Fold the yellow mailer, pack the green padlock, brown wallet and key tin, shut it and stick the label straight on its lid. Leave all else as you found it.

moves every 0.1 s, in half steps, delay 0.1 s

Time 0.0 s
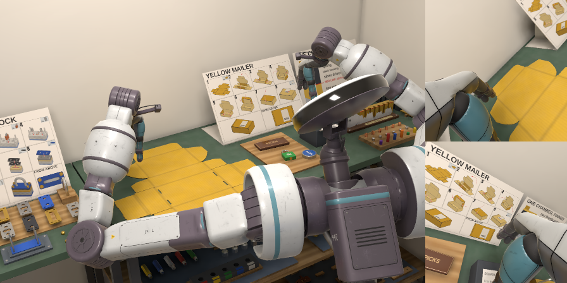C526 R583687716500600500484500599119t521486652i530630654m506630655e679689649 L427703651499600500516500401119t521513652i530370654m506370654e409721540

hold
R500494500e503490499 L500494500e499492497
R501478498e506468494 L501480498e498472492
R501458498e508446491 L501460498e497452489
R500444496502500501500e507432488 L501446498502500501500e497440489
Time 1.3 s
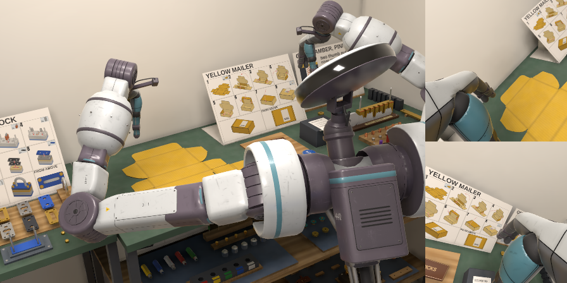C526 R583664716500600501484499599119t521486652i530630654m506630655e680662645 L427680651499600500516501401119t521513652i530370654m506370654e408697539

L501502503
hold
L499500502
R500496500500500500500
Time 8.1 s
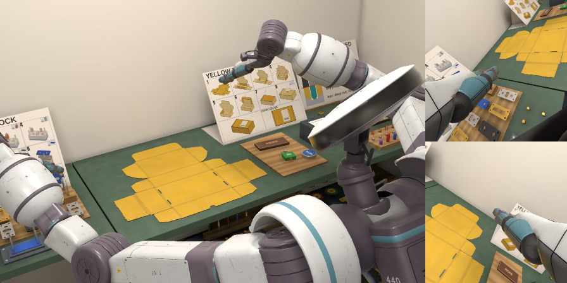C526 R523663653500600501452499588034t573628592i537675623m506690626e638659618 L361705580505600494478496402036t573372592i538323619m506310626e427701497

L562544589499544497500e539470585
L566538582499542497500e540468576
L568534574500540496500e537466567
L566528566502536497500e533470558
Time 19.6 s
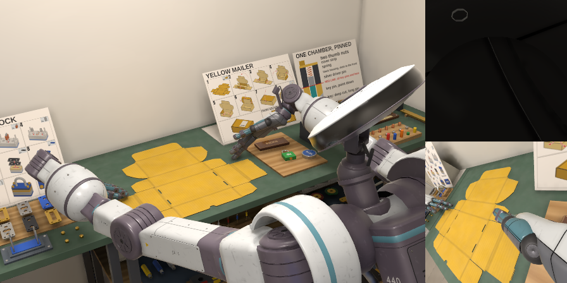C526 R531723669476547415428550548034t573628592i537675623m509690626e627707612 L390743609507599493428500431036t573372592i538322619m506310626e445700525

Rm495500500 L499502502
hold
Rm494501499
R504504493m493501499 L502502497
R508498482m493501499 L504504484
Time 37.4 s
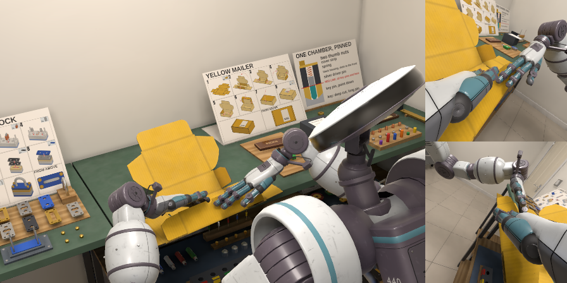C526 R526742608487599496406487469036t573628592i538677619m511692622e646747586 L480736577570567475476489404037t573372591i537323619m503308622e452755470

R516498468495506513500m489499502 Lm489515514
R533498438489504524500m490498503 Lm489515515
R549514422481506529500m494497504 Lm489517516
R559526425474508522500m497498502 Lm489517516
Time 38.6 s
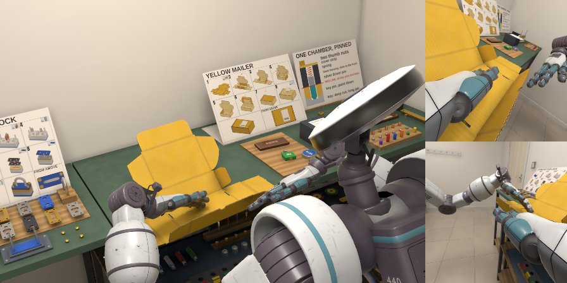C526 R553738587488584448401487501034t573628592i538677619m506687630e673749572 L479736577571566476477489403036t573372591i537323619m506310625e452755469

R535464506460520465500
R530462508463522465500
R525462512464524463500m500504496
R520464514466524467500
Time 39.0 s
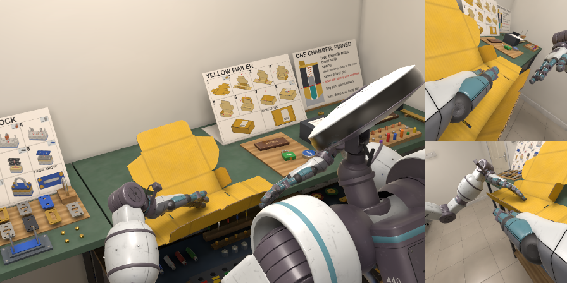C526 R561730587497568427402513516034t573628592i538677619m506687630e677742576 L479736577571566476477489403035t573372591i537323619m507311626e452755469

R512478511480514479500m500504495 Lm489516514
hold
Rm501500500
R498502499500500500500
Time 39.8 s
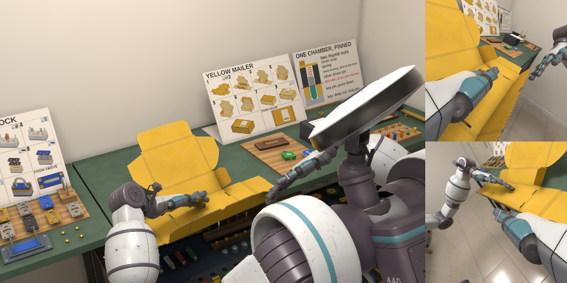C526 R564725589499558418407530523035t573628592i538677619m506690626e678737580 L479736577571567476477489403035t573372591i537323619m506311626e452755469

R427498571502496501500 Lm489515514
R406476539488510493500m500501499
R392464496478520485500
R392468452471528481500i501501499m500500499 Lm488514513
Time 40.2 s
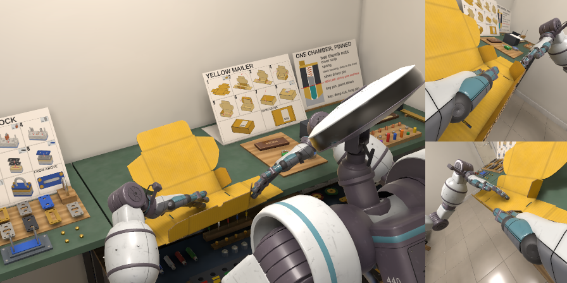C526 R551725602502558419406529519034t573628592i537676620m506690626e661737589 L479736577571567476477489403035t573372591i537323619m507312627e452755469

R402476421468532479500
R433488427474524485500e470528488 Lm487513512
R470494460m501500500
R492500491496504500500m501499501
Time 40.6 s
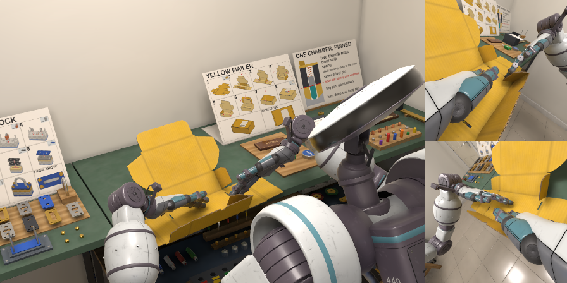C526 R532719590493542410415545528035t573628592i537677619m506690625e650740591 L479736577571566476477489403035t573372591i537323619m507311627e452755469

Rm501499502 Lm487514512
R506504529503498502500 Lm487513511
R520504574510490506500
R544512604518486513500
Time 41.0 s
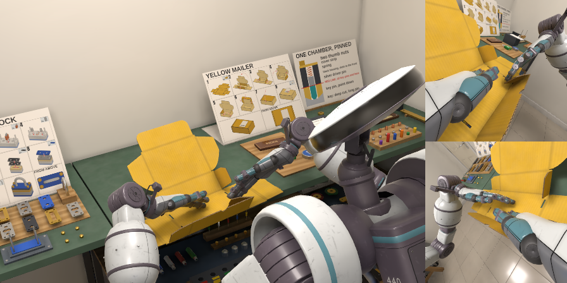C526 R532719590492542409416546529035t573628592i537677619m507690626e650740590 L479736577571566476477489403035t573372591i537323619m507311627e452755469

R571526605522482517500
R599534580524484523500m500500499
R617532553523490529500 Lm486512511
R617536521524494534500
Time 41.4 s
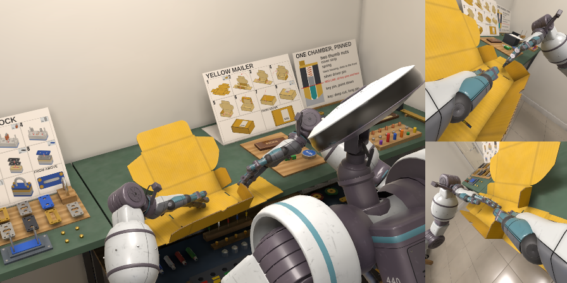C526 R545723610495553415408532525035t573628592i537677619m507689627e655737591 L479736577571566476477489403035t573372591i537323619m507311627e452755469

R605544498527496538500e617520424
R587552481531496538500e612522412
R575554478535500539500 Lm487512511
R567554476535500539500
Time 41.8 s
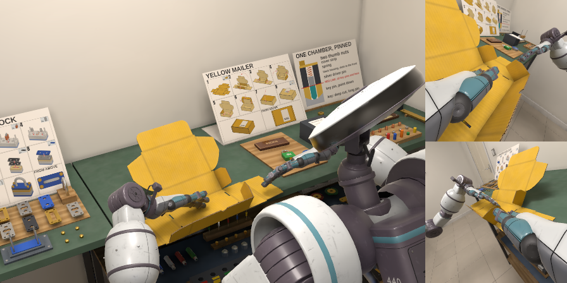C526 R566732611482566427403502525035t573628592i537677619m507689626e678741577 L479736577571566476477489403035t573372591i537323619m506311626e452755469

R561556477538502538500
R551552479536504534500
R530534487523504520500 Lm486512510
Lm487511510
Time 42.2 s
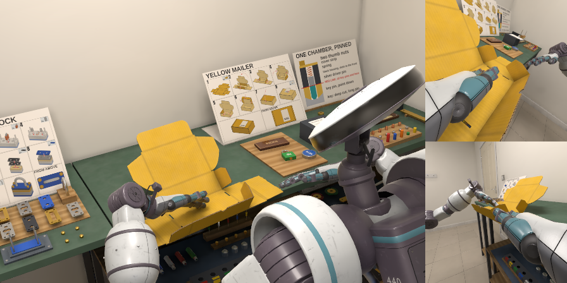C526 R578742607462576447407470523035t573628592i537677619m507689626e692749554 L479736577571566476477489403035t573372591i537323619m506311626e452755469

R498502503
hold
hold
R491488508489500491500
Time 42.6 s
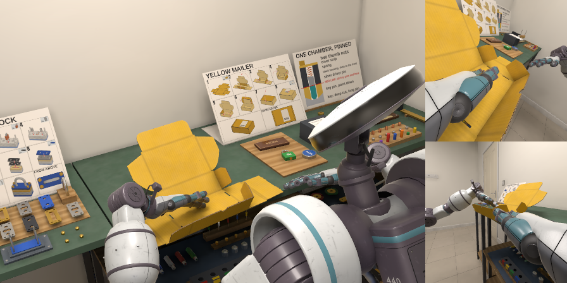C526 R579744607460576450408466522035t573628592i537677619m507689626e693750551 L479736577571566475476489403035t573372591i537323619m506311626e452755469

R475468520473502478500
R461452533463504467500
R453448538461508464500
R450446538461510464500
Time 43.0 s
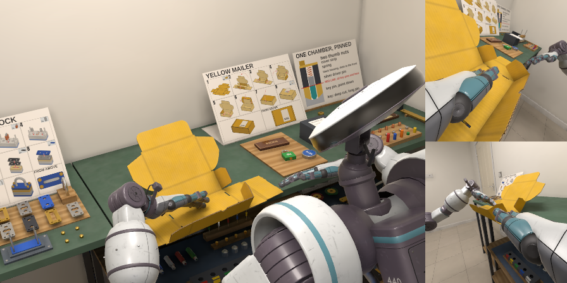C526 R575738609469573439405482527035t573628592i538677619m507689626e690744562 L479736577571566475477489403035t573372591i537323619m506311626e452755469

R446444538463512465500
R440444540464514463500
R432446542466518462500
R424450549469520462500
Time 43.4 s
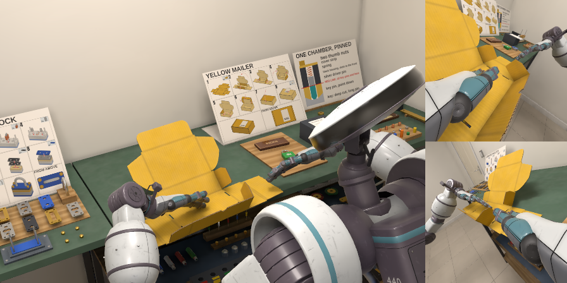C526 R566727616480560423407515535035t573628592i538677619m507689626e679735581 L479736577570567475477489403035t573372591i537323619m506311626e452755469

R417452556472520461500
R416466567478518466500
R418484580487514479500
R434510575494508490500
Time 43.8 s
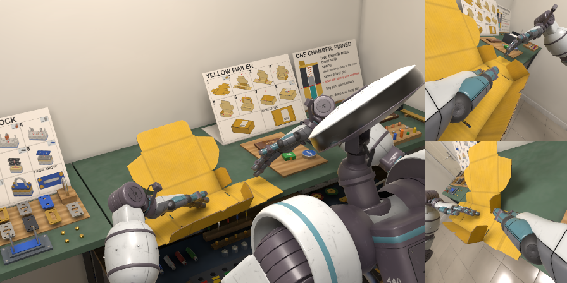C526 R550716627484548414420546540035t573628592i538677619m507689626e660726597 L479736577570567475477489403035t573372591i537323619m506311626e452755469

R456526558
R481536529 Lm487511510
R502538501
R516528479
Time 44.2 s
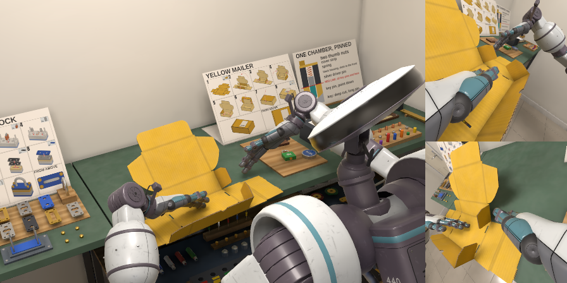C526 R541719638483545412424551541035t573628592i538677619m507689626e647723602 L479736577570567475476489403035t573372591i537323619m506311626e452755469

R523516467
R524504466m499499502
R520504470m499500500
R523492476502496504500m498499502
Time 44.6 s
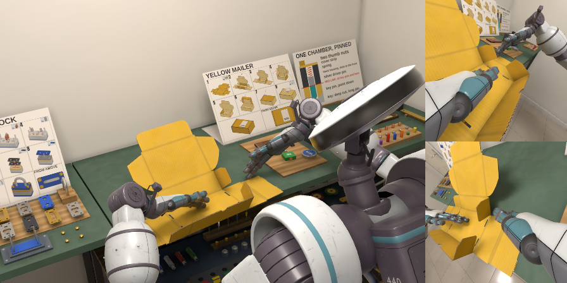C526 R544723632483547413424550542035t573628592i538677619m508690624e654726599 L479736577571566475477489403035t573372591i537323619m506311626e452755469

R530476480507492511500 Lm488510510
R546480476515488522500
R562510464522484531500 Lm487509509
R573538457526480535500 Lm487509508
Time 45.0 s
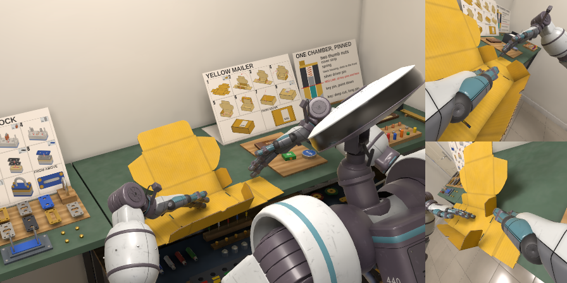C526 R550720627483551416419541541035t573628592i538677619m506690626e661728595 L479736577571566475476489403035t573372591i537323619m507311627e452755469

R574550455528480536500
R566552457530484536500m500500499 Lm487510508
R562554457532486537500 Lm487509508
R556554458533488535500
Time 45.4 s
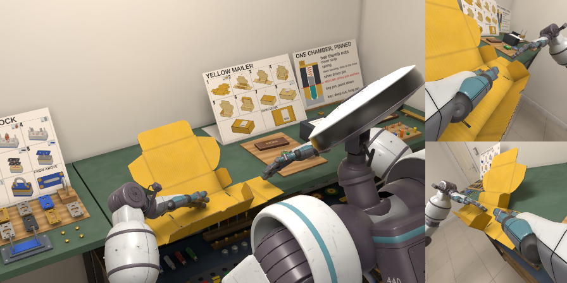C526 R564728619479563425407511536035t573628592i538677619m506689626e678735581 L479736577571566475477489403035t573372591i537323619m507311627e452755469

R554554462534490533500 Lm486509508
R549552463537492533500 Lm486509508
R544552463537492533500
R529540473527494525500
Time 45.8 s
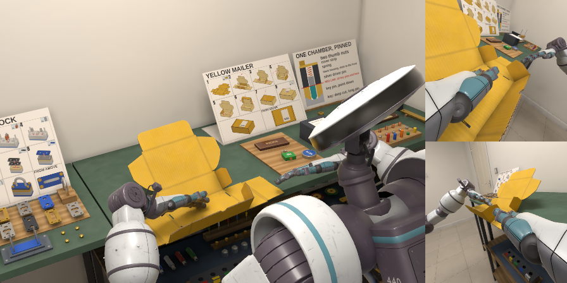C526 R575738611467573441406480528035t573628592i538677619m506689625e691743563 L480736577571566475476489403035t573372591i537323619m507311626e452755469

R513522489514498512500
Lm486509508
hold
Lm486508508
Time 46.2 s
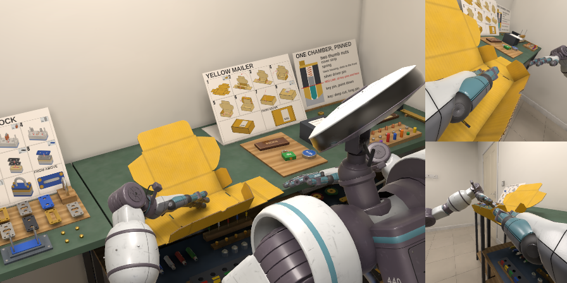C526 R578743608459576450409466522035t573628592i538677619m506689625e694748552 L480736577571566475476489403035t573372591i537323619m506311626e452755469

R499514497501500503500
R498554483507504516500
R494594474511506525500 Lm486507506
R481606489508506526500 Lm486509507
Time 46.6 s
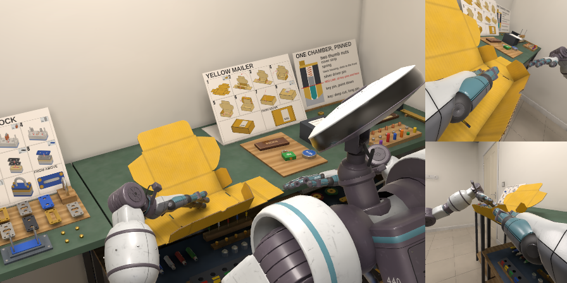C526 R578747607456576452410462522035t573628592i538677619m506689625e694751548 L479736577571566475476489403035t573372591i537323619m506311626e452755469

R465584517502506520500 Lm486508507
R456548544 Lm487508507
R459510552
R474466545503498495500
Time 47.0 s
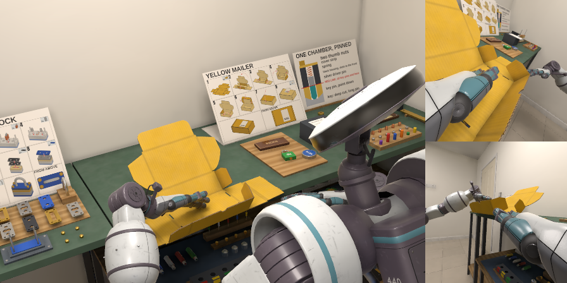C526 R572763608444570456418449524035t573628592i538677619m506689625e685763538 L480736577570566475476489403035t573372591i537323619m506310626e452755469

R486436529507496492500
R490412517512494491500m500499501
R482404511513494489500m500501499
R468400503515492490500
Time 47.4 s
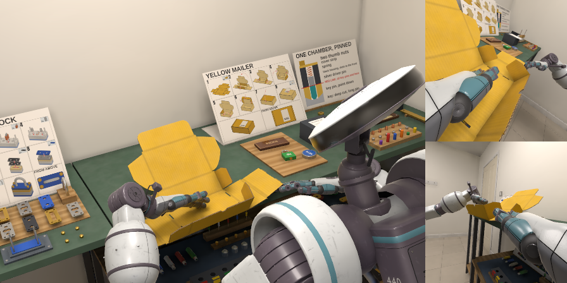C526 R568753615448574457415451520034t573628592i538677619m506688627e683758550 L480736577570566475476489403035t573372591i537323619m506310626e452755469

R453402494517490491500
R438410483517490491500m501502498
R429422475515490490500m501501499
R420438463510492490500
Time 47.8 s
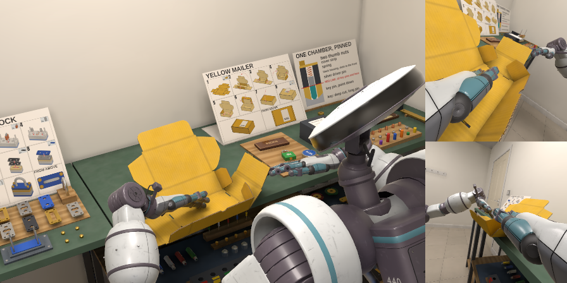C526 R561734614457582463410457509034t573628592i538677619m506688627e680750565 L480736577570566475476489403035t573372591i537323619m506310626e452755469

R417454455508496491500m502501499
R425472455505498491500
R449486468m501502499
R501502503498500503500
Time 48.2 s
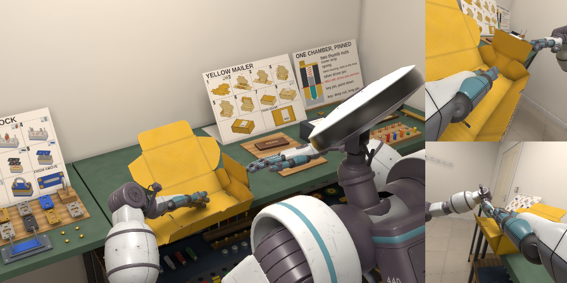C526 R546724605465588467407464503035t573628592i538677619m507689626e670746577 L479736576570566475476489404035t573372591i537323619m506310626e452755469

R551512536497502510500
R580526553495502513500m500498502
R584532550492502509500m500497503
R585528549492500502500m500496504
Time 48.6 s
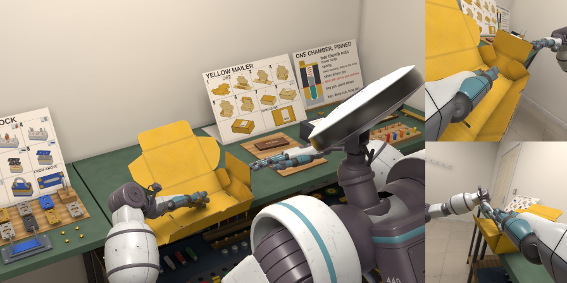C526 R552725609461585466409460505035t573628592i538677619m507690626e675747573 L480736577571566475476489403035t573372591i537323619m506310626e452755469

R587508550492498493500m500501499
R593480551494492483500m500505493
R588460548496488475500
R556466532499492481500
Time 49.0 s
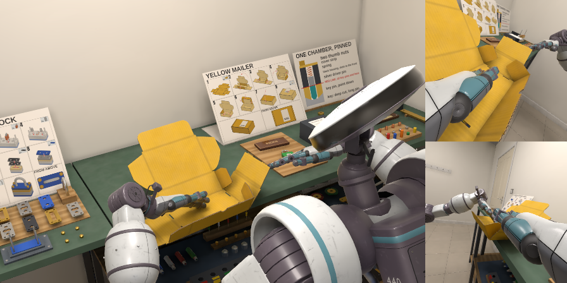C526 R569727618463584461408462505033t573628592i538677619m507686631e684742571 L480736577571566475476489403035t573372591i537323619m506310626e452755469

R520488514m500500499 Lm486508508
hold
Rm500500499
Rm500506493 Lm486508507
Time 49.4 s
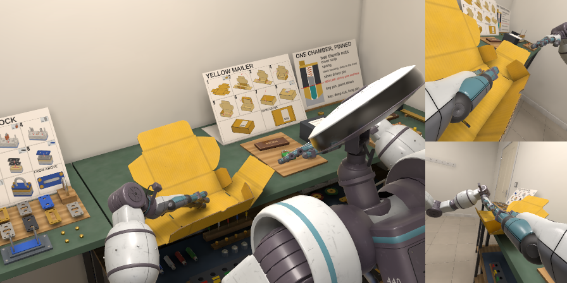C526 R577722621471587460405469502032t573628592i538677619m507684633e686736575 L479736576571566475476489403035t573372591i537323619m506310626e452755469

hold
Rm500505494 Lm486507506
Rt514489507i498493508m499503496 Lm486508507
Rt528457527i496479520m499488509
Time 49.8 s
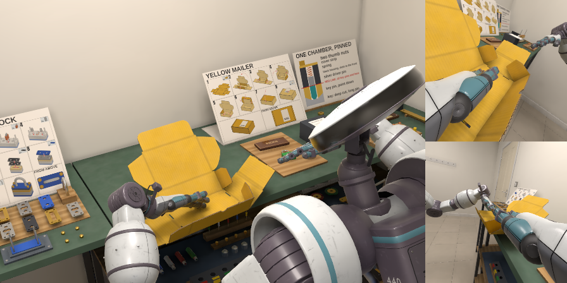C526 R577722622471587460405470502033t573628592i538677619m507686631e686735575 L479736577571566475476489403035t573372591i537323619m506310626e452755469

Rt515421548i494469526m499470518 Lm486508507
Rt471395555i494461525m500452521
Rt431401536m500463513
Rt434434514
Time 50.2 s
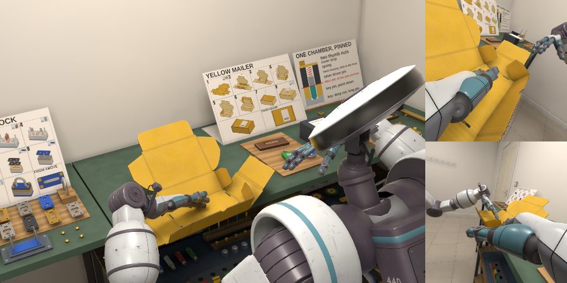C526 R577722622471587460405470502075t591555639i532646646m506655650e686735575 L480736577571566475476489403035t573372591i537323619m506310626e452755469

Rt464466499i500495502m500490501
Rt490485496
Rt493494498
R489496503501498498500t493504501i500493502m500496500
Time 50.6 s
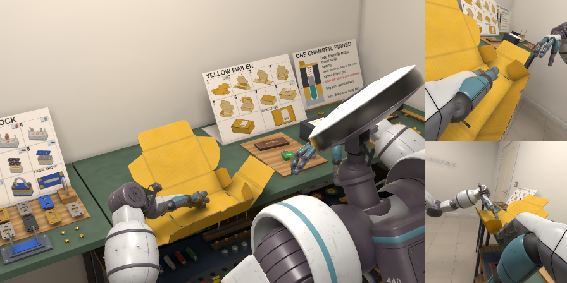C526 R577722622471587460405470502119t528488653i530630653m506632655e686735575 L480736577571566475476489403035t573372591i537323619m506310626e452755469

R460478509507492495500t495509501i500490501m500494500 Lm485508507
R432458514513486494500t498512501i500488501m500491500
R415448516517482494500t500511500i500490500m500490500 Lm486508507
R413450515517482494500t500510500i500490500m500489500 L500510500
